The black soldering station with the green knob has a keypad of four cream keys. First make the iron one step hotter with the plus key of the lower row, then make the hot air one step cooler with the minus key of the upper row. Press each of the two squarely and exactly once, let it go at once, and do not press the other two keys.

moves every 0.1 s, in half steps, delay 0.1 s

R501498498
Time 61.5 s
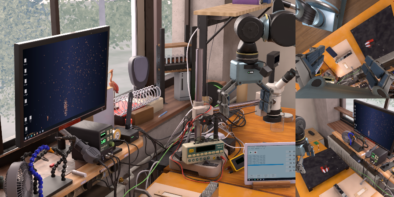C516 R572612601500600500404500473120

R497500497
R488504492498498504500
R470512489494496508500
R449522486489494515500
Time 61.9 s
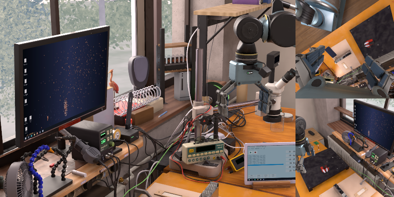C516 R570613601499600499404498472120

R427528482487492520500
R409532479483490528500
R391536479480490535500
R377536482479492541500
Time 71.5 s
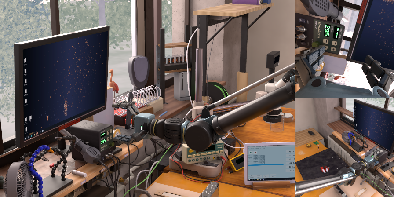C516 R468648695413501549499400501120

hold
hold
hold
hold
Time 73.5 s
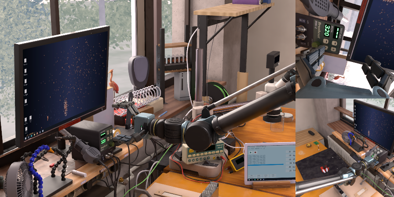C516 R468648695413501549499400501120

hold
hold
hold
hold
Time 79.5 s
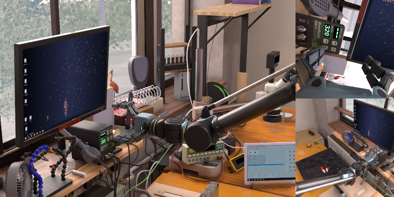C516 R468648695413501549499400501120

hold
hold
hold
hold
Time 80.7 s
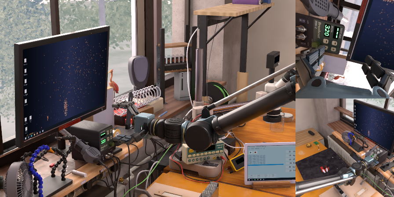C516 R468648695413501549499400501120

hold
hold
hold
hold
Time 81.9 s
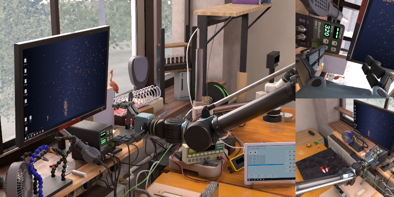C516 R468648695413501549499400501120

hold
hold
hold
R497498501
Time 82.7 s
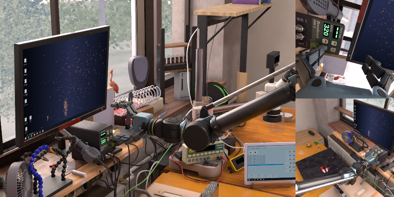C516 R466648697413501549499400501120

R492498503
R492498503
R493498501
R496498500
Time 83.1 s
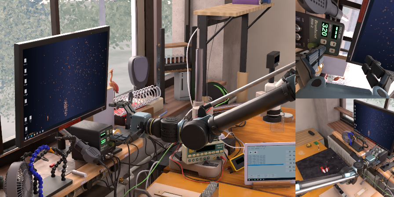C516 R465648698413501549499400501120

hold
R502498495
R509498491
R515496487
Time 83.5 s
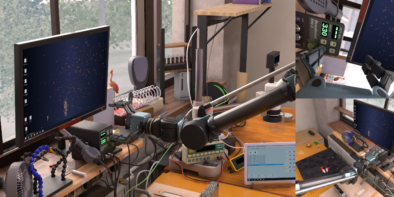C516 R465648697413501549499400501120

R516496489
R512498492
hold
hold
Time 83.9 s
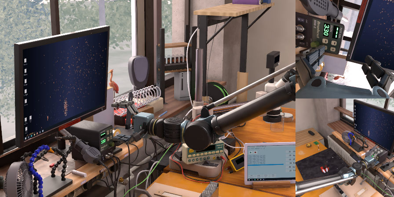C516 R468648696413501549499400501120

hold
hold
hold
hold
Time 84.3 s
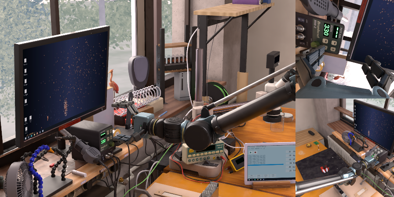C516 R467648696413501549499400501120

hold
hold
hold
hold
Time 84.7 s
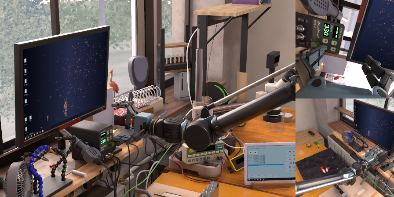C516 R467648696413501549499400501120

hold
hold
hold
R495494491
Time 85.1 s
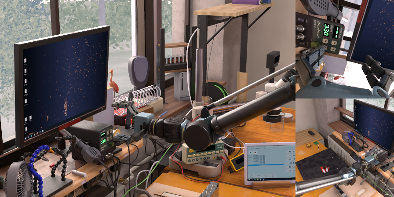C516 R467648696413501549499400501120

R491490485
R492488479
R493486477500498500500
R490484474
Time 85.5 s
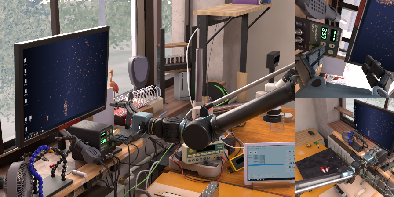C516 R466647694413501549499400501120

R487482475501498503500
R485482474501498503500
R487484475
R491486476500498500500
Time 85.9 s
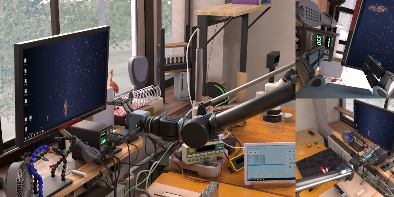C516 R463643688412501547500400501120

R493490481
R496494489
hold
hold
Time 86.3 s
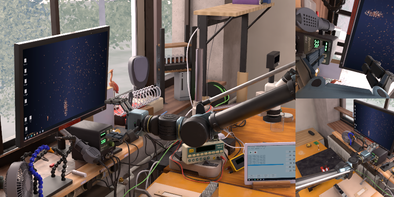C516 R462642685412501547499400501120

hold
hold
hold
hold
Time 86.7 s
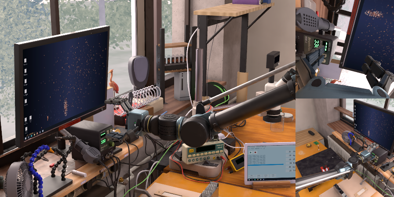C516 R462642685412501547499400501120

hold
R498498499
R495498502
R492498503
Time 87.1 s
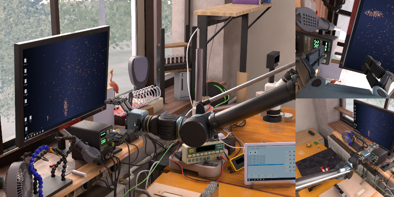C516 R462642686412501547499400501120

R490498502
R490498502
R490498502
R492500503
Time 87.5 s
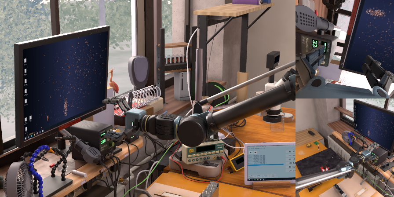C516 R460642687412501547499400501120

R494500504
R497500503
hold
R506498496
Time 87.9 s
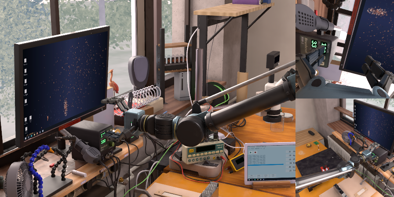C516 R459642687412501547499400501120

R514498493
R518498488
R519498487
R514498489
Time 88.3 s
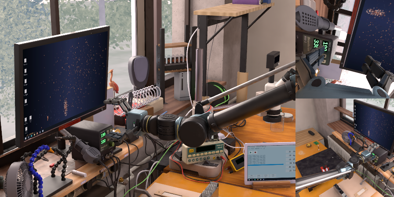C516 R461642686412501547499400501120

hold
hold
hold
R513498491
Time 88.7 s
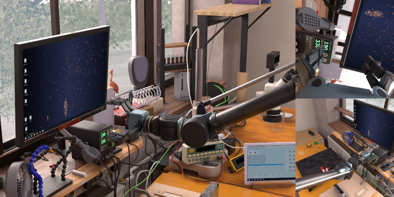C516 R463642685412501547499400501120

R528496482
R542496475
R549498474
R556496468
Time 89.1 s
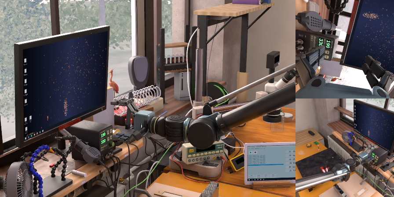C516 R469642682412501547499400501120

R558496464
R558498464
R555500465
R553498465
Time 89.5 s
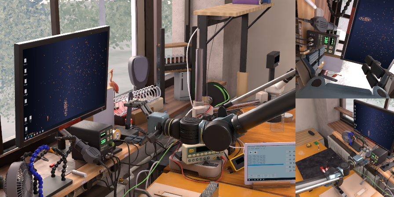C516 R480642676412501547500400500120

R551496468
R545496472
R534498478
R519500487
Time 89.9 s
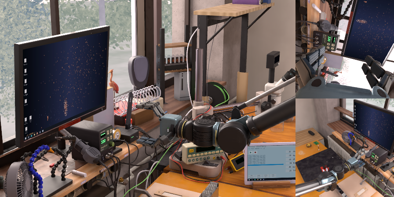C516 R492641669412501547500400501120

R507500494
hold
hold
hold
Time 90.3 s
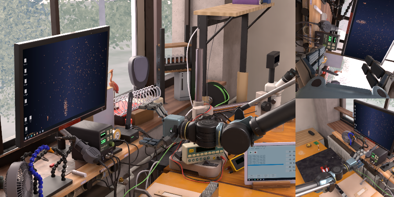C516 R493642668412501547499400501120

hold
hold
hold
hold
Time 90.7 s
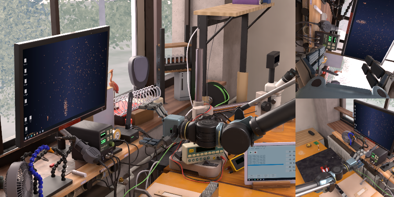C516 R493642668412501547499400501120

hold
hold
hold
hold
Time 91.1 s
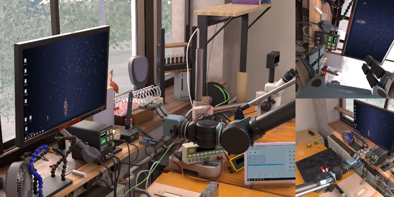C516 R493642668412501547499400501120

done
